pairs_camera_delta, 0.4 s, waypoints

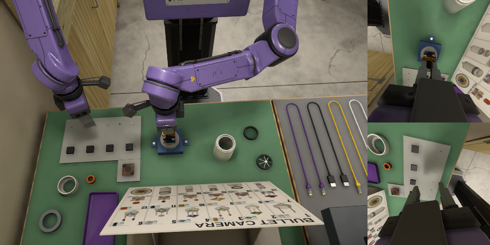R -283 -21 773, 0 47 88, -41 -81 42, 50. L -45 13 760, 1 46 89, 6 88 -46, 14. Base. Camera 796, 0 -46 -89

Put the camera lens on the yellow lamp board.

R: position x=+0 y=+0 z=+0 | L: position x=+1 y=+0 z=+0 rotation rx=+0.0 ry=-14.3 rz=-27.4 grip=+15 | base forward=+0 left=+0 turn_left=+0.0
